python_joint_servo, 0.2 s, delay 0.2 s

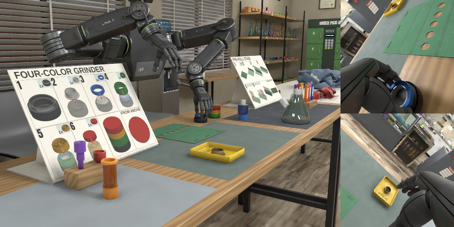R joints 65 82 -44 124 76 -81 39, 457 -339 248, 0 0 -100, 100 0 0, 81, tips 13 -10 103, 18 89 104, 3 89 105, -11 90 102, -24 88 86. L joints 107 23 -135 134 -151 53 -75, 375 25 33, -1 1 -100, -83 56 2, 43, tips 12 -11 104, 18 -66 105, 3 -67 105, -10 -61 102, -23 -63 92. Torso joints 650. Base. Camera 1129 -1309 319, -55 81 -18, 83 56 0
right.servo_j([1.135, 1.435, -0.766, 2.157, 1.318, -1.412, 0.687])
right.gripper.move(0.081)
right.move_thumb(0.013, -0.010, 0.103)
right.move_index(0.018, 0.089, 0.104)
right.move_middle(0.003, 0.089, 0.105)
right.move_ring(-0.011, 0.090, 0.102)
right.move_little(-0.024, 0.088, 0.086)
left.servo_j([1.871, 0.395, -2.348, 2.338, -2.644, 0.921, -1.311])
left.gripper.move(0.043)
left.move_thumb(0.012, -0.011, 0.104)
left.move_index(0.018, -0.066, 0.105)
left.move_middle(0.003, -0.067, 0.105)
left.move_ring(-0.010, -0.061, 0.102)
left.move_little(-0.023, -0.063, 0.092)
torso.move(0.650)
base.move(0.000, 0.000, 0.000)

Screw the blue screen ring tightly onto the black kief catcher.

right.servo_j([1.135, 1.435, -0.766, 2.156, 1.318, -1.413, 0.686])
left.servo_j([1.876, 0.538, -2.373, 2.234, -2.517, 0.426, -2.038])
left.gripper.move(0.028)
left.move_thumb(0.013, -0.038, 0.098)
left.move_index(0.017, -0.053, 0.103)
left.move_middle(0.003, -0.059, 0.103)
left.move_ring(-0.010, -0.060, 0.102)
